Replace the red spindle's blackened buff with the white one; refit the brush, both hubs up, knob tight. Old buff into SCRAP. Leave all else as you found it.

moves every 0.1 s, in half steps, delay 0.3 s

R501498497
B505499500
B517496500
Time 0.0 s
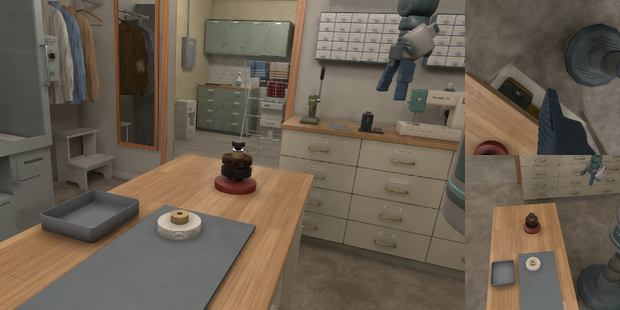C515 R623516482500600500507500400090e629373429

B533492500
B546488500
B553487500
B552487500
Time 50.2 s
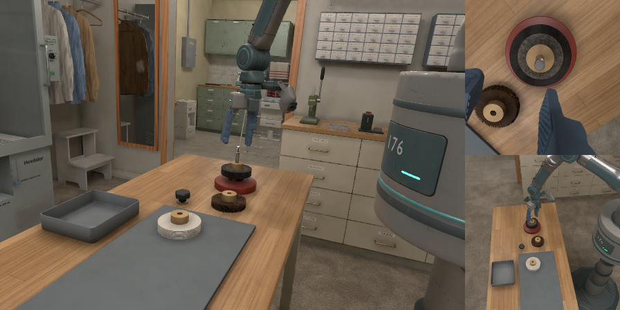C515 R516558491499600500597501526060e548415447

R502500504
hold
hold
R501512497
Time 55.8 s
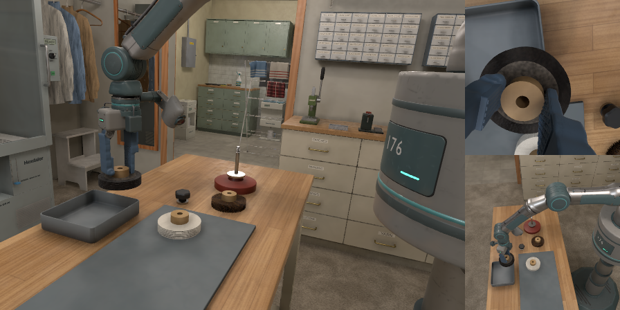C515 R438570436501600500568500574040e510450408

R492510488
R504502494
hold
hold
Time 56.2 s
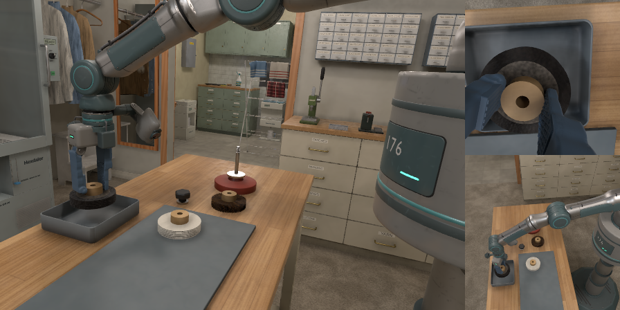C515 R426578427500600500563500578040e509473401

hold
hold
R510512497
R513524496e521574492
R515524495e519558493
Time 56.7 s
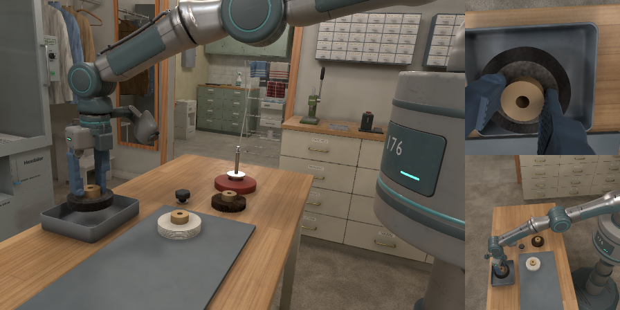C515 R426579427500600500563500578040e510477401

R509502496501500502500
hold
hold
hold
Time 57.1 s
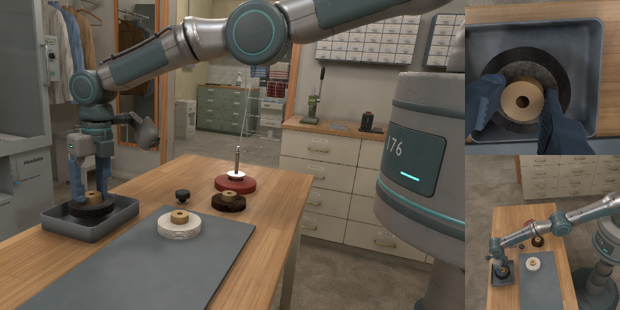C515 R426583427500600500563500578040e513487400

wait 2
R510496497
hold
R510498497
R509498496
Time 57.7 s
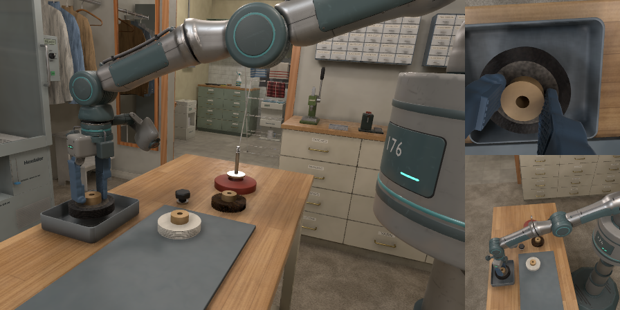C515 R426583427500600500563500578040e513487400

R509500496
R509500496e499508498
R509502496e499512498
R509504496e499514498
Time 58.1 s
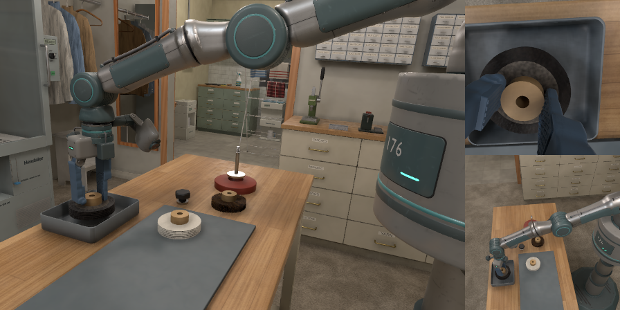C515 R426584427500600500563500578040e513488400

R507502497e499510498
R509502496e498510501
R510504497e500508500
R510504497e500510500
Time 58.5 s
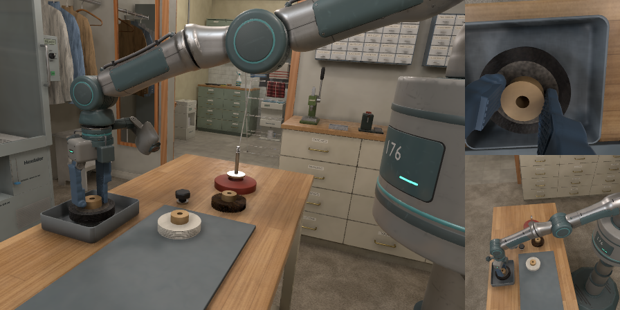C515 R426585427500600500563500578040e513490400

R510504497e497510499
R507504497e497510499
R507504497e497508499
R509502496e497510499
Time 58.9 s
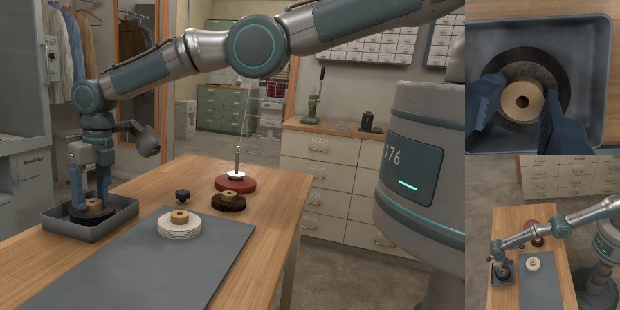C515 R426587427500600500563500578040e513492400

R509500496e499506498
R509500496e499506498
R509500496e499506498
Re498504501
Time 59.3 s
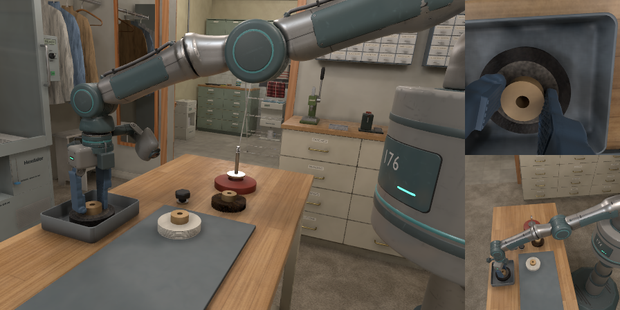C515 R426589427500600500563500578040e513494400

R510496497
hold
hold
R509496496500500500520
hold
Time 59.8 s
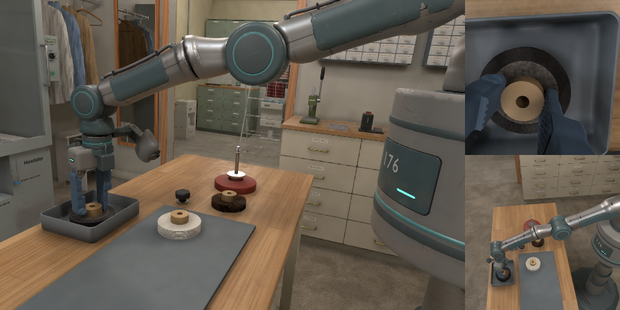C515 R426590427500600500563500578040e513495400

hold
hold
hold
hold
hold
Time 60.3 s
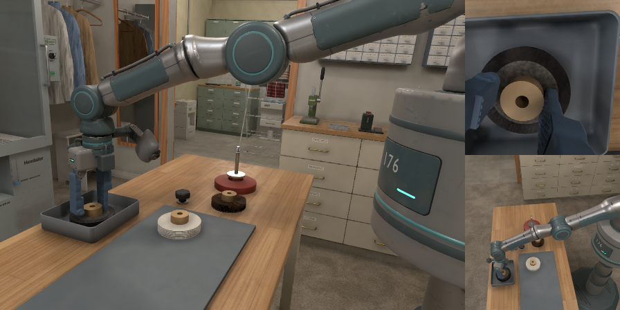C515 R426590427500600500563500578056e513495400

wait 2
R510482502e483434506
R514468506
R521446506501502502500
R537444498
R556444493
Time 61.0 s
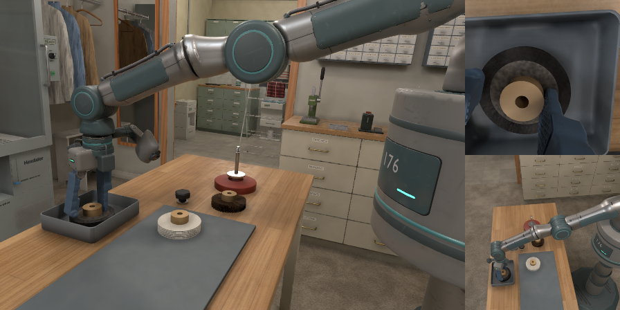C515 R427590427500600500563500578060e512491400

R582458489499502498500
R601468489
R614478487500504496500
R620486486500504496500
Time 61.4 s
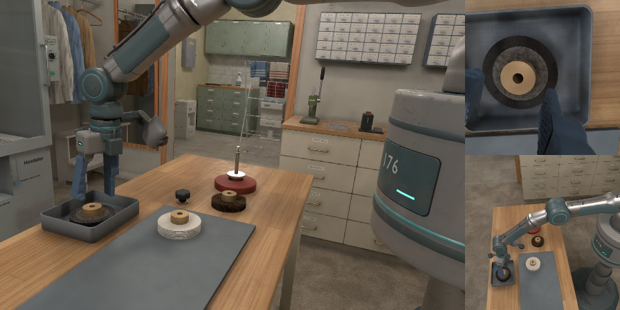C515 R432580427498600501563501577060e508460403

R622494485499506498500
R622500485499506498500
R617508485
R602514486498504496500
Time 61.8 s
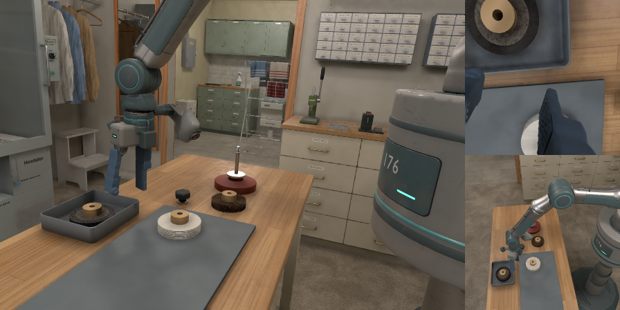C515 R453575425499600501566500576060e512437404

R573520491
R544522494
R521514497
R507504497502502499500
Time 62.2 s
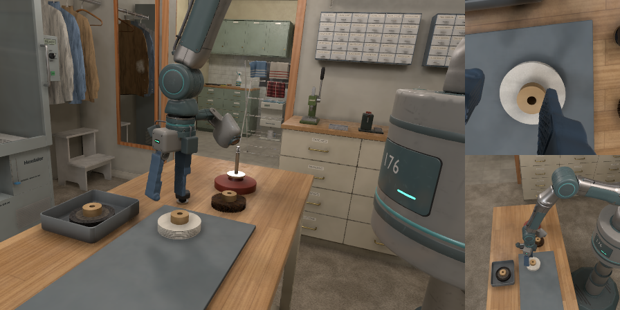C515 R476576422499600500568501573060e516426406

hold
R503496496500500500500
hold
hold
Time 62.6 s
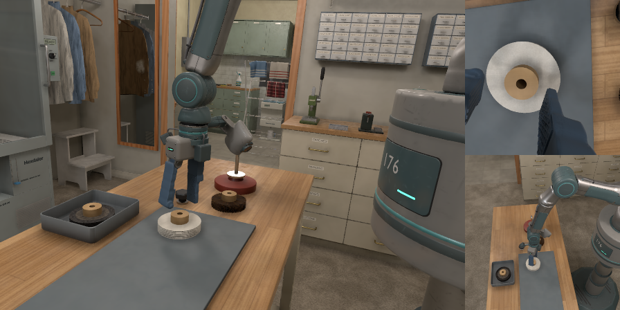C515 R481579422500600500569500572060e516427407

R500514500
R498530501
R496536502
R496530500
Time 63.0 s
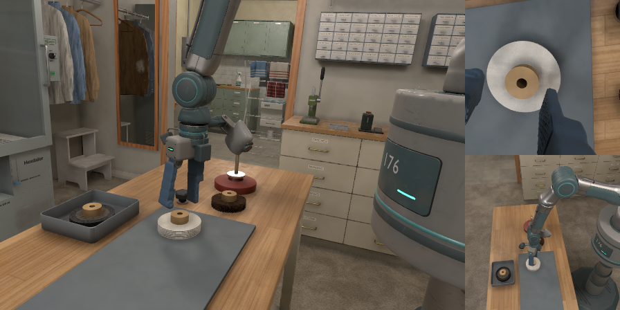C515 R482579422500600500569500572060e516427407

R495524494
R497520490500498500500
R497510493
hold
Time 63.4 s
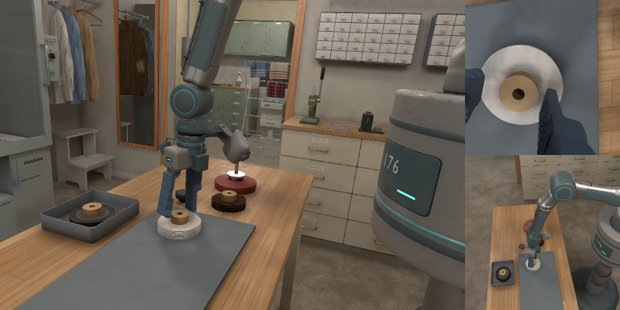C515 R480586422500600500569500572060e514433408

hold
R504496498500500500470
hold
hold
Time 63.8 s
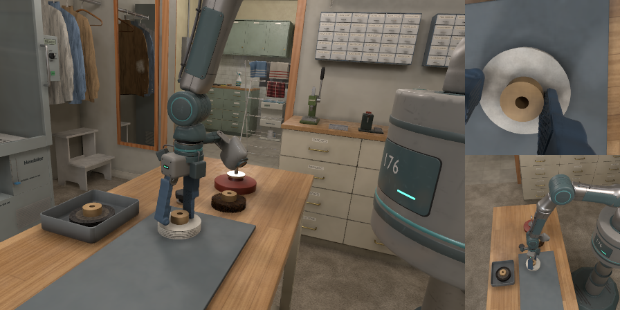C515 R479589421500600500568500573060e513436407

hold
hold
hold
R503480501
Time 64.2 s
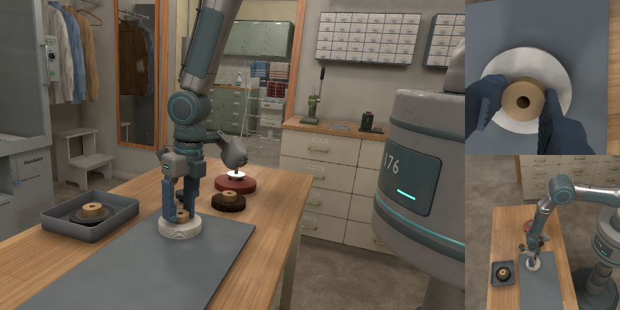C515 R480589421500600500568500573038e513436407

R505462506501502502500
R512444525501506502500
R524436549500512500500
R533434568500516500500
R540440578500520500500
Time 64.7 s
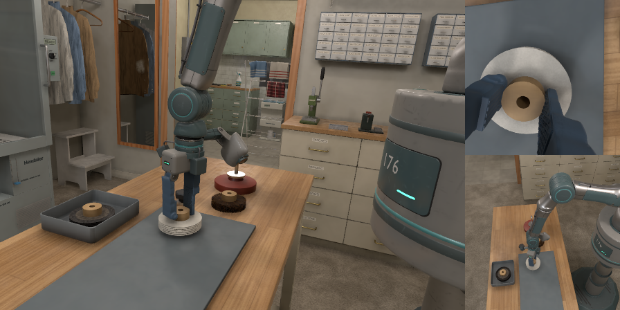C515 R480586422500600500569500573038e514433408

R542446582502520499500
R541452585501520497500
R540454587502520499500
R541456589500520500500
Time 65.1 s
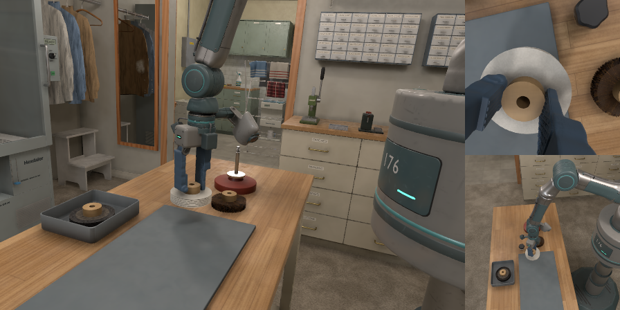C515 R486574434499600500576501565038e522422415

R543458588500520500500
R543460588500520500500
R543464588502520499500
R544466590502520499500
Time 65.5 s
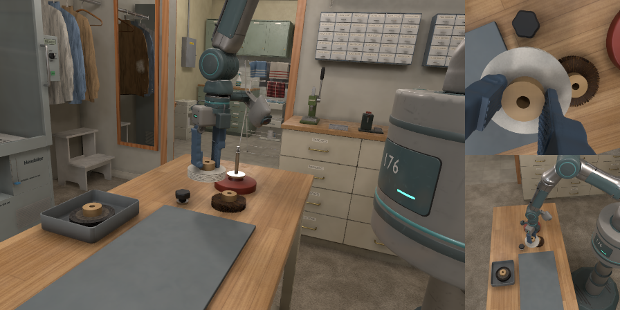C515 R494565452500600500584500554038e531416425

R545468592502520499500
R545468592502520499500
R544472590502520499500
R540478587500518500500
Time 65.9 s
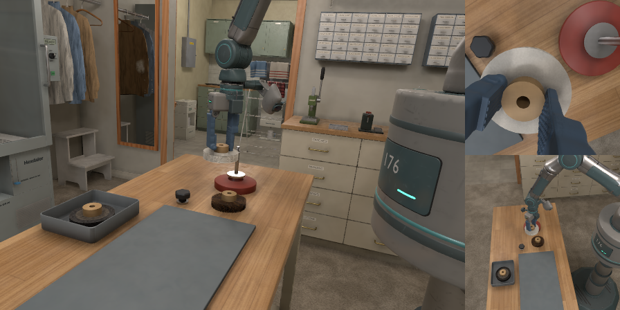C515 R502558471500600500591500541038e540413434

R537488576500514500500
R529498559502510499500
R518508532502506499500
R508514512
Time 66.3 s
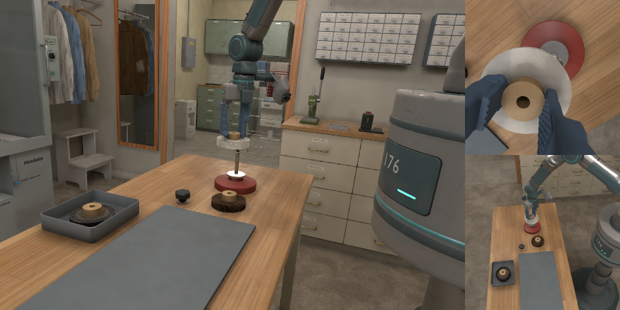C515 R511553489500600500596500528038e548414442

R503510501
hold
R501496497501500502500
hold
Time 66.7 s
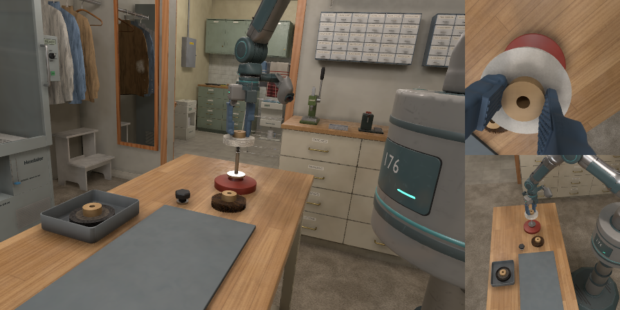C515 R515554498501600500597500524038e551418447

hold
R504502498
R503506496
R503508496
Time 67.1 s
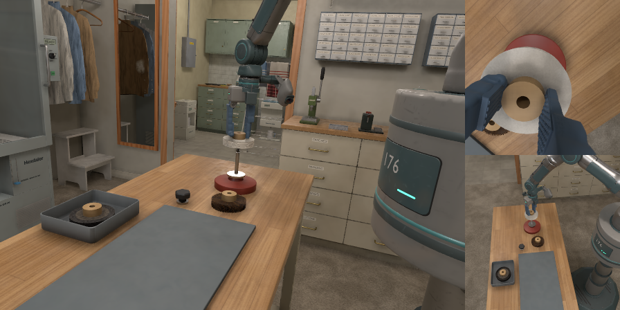C515 R515555498500600500597500524038e551418447

R503506496
hold
hold
R502496499
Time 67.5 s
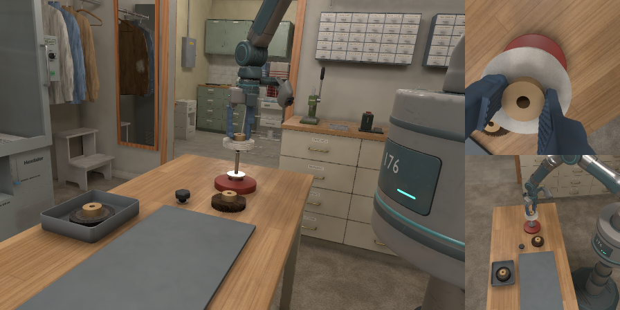C515 R515557498500600500597500524038e551419447

hold
R502500499
R501512497
R503526496
R503542496
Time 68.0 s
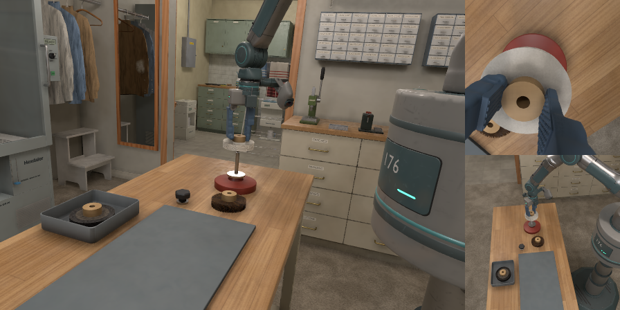C515 R515557498500600500597500524038e550419447

R502552499
R502566499
R502582499
R501558497
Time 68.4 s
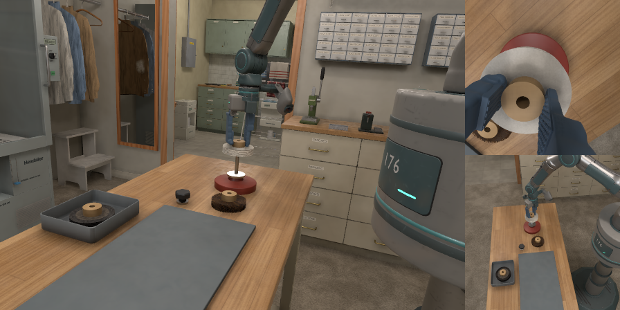C515 R515562497499600500597501524038e550423449

R503540496
R503528496
R502520499500500500522
R502510499
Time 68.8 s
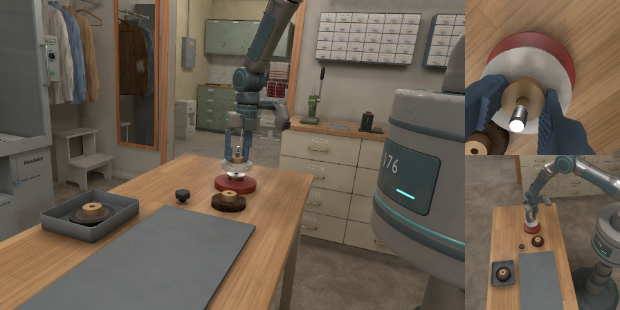C515 R515576498500600500597500524038e547433451

hold
hold
hold
hold
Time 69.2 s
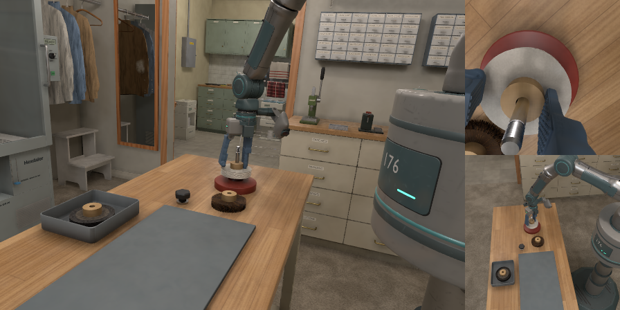C515 R515580498500600500597500524060e546438452

R509480500500502500500
R513458500
R512428501
R507410497
R502408495
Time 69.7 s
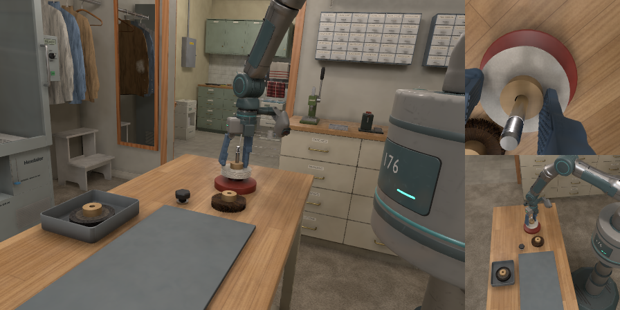C515 R515578498500600500597500523060e547437452

R500424487
R499458465500496500500
R495490440500492500500
R490520416500488500500
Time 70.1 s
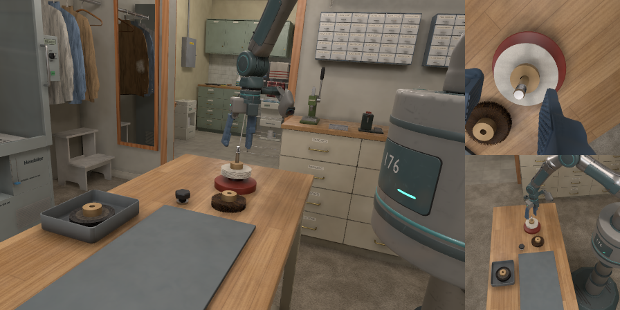C515 R516562497500600500597500523060e550423449

R489540405500486500500
R490554401500484500500
R489560405498484501500
R489564414498486501500
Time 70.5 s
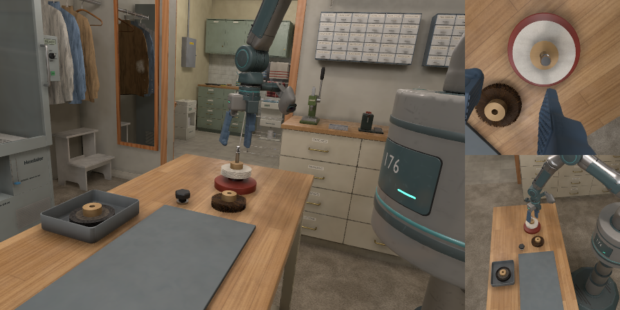C515 R514561485500600501596500529060e548417444

R493564426500488500500
R497556448500490500500
R499540470
R498520487
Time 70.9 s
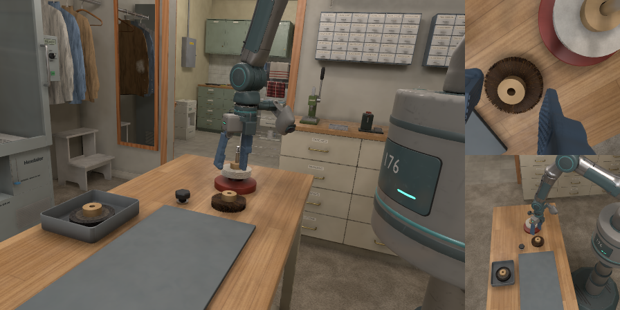C515 R512574467500600500592500538060e540421439

hold
hold
hold
R502512499
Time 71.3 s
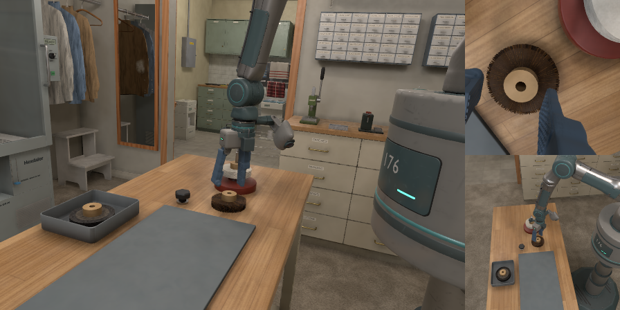C515 R511582461500600500591500542060e535428438

R502528499
R501536497500498500500
R498530496
R496524495
R493518495501498502500
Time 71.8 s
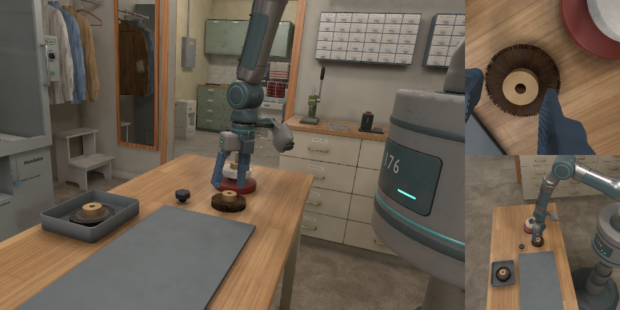C515 R511585461500600500591500541060e534430438

hold
R500502496
R501496497500500500500
R501496497500500500470
